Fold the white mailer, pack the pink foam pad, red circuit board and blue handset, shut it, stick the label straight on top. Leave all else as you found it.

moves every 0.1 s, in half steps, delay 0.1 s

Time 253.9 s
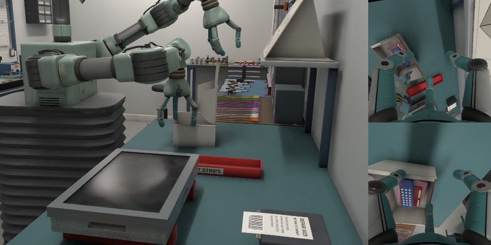C514 R496577575501600502409500540107t500439647i553530647m446531646e478522506 L538516598537593503592462508073t500545647i538478647m462478647e480485651

R498512508495492503500 L484542519500494500500
L489546518
L493532509
L487514503
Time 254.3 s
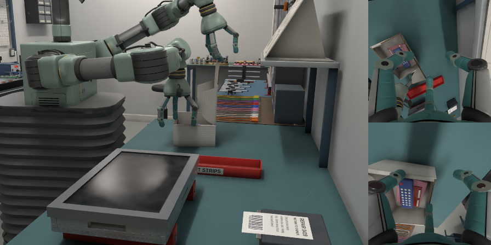C514 R496577575501600502408500539107t500438646i553530647m446530646e478522507 L537522600538593504592462510073t500545647i538478647m462478647e481488656

Rm507496502 L475506501
L466506503
Rm508497502 L465508505i501497501m500497501
L470512504499502502500i501496501m499496501
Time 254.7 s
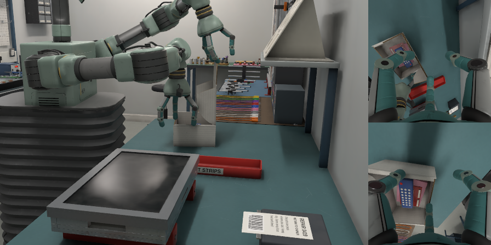C514 R496577576501600502408500539107t500438646i553530647m446530646e478522507 L533523600538593504592462511071t500545647i538480646m462480646e481488658

R498512506496496501500t500504501 L476518504500500506500
L480524505499500510500m499495500
R499512504 L480530505499500512500i501495501m500494500
Rt500505500m507498502 L476540504499502510500i501495502
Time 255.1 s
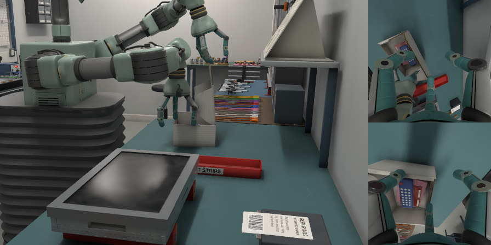C514 R496577576501600502408500540107t500438647i553530647m447530647e478522507 L527523600535594504593465511071t500545647i538480645m461481646e481488660

R499512504 L472548503i501495503m500493501
L474558503498508501500i501495503
L476558504496514499500i501498502
L481566503498514499500m498497500e522556525
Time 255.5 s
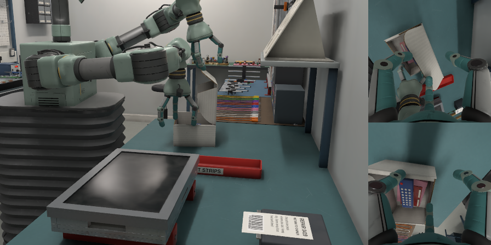C514 R496577576501600502408500540106t500439647i553530647m447531647e478522507 L522530600531595504595469510075t500545647i539473647m463476647e482491663

L485562502498514499500i499502500
Rm507497501 L477514502499516502500i500506500
L470452502501518504500i499508500
L494412500501512511500i499509500
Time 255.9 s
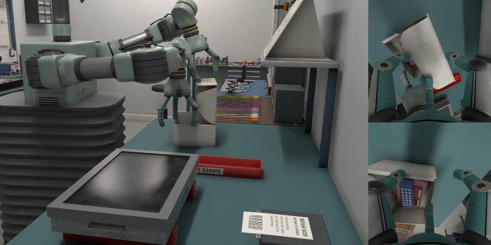C514 R496577576501600502408500540106t500439646i553530647m447531647e478522507 L519540600531595500595469502076t500545647i539470648m462477646e485499667

L529410500500504521500i499506499m499499500
L561432498500500523500i500501499m500502500
L573454498500500523500m500503500
Rm506497501 L573482500502500521500m501503500
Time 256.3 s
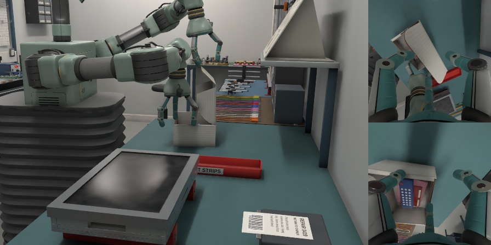C514 R496577576501600502408500540106t500438646i553530647m447531647e478522507 L522525600520598499598480497074t500545647i538479647m461474647e481488661

L562514501501500525500
L539542501502500523500
Rt500504501 L505552504500500516500
L474546505500500508500
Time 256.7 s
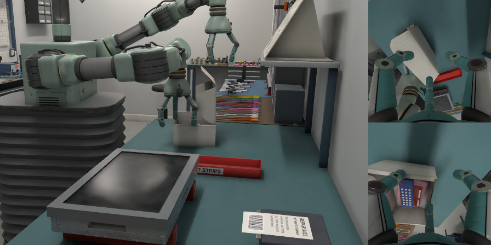C514 R496577576501600502408500539106t500439646i553530647m447531646e478522507 L533526599503600500600497497074t500545647i539478647m461477647e482488645

L454532508
L446526506
L449526504
L460534503
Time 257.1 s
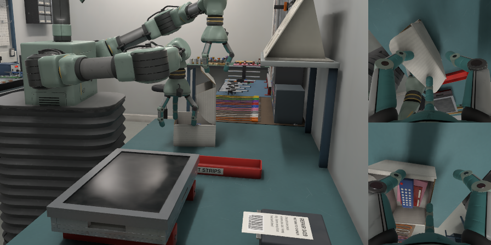C514 R496577576501600502408501540106t500438647i553530647m447531646e478521507 L527533600500600500600500497073t500545647i539478647m461477647e484492653

L484542504500500494500e513540527
Rm506497502 L501540502499500489500
L506526502
L506510502499500496500
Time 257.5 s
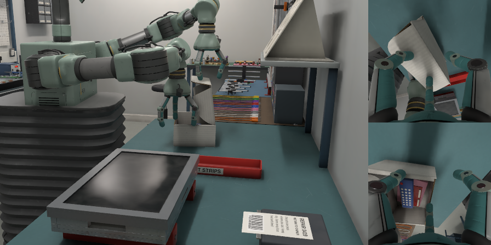C514 R496577576501600502408501539106t500438647i553530647m447531646e478522507 L522540600503600500600497497073t500545647i539477647m462477647e486498659

Rt500504500
R497512503495496503500
Lm499501500
hold
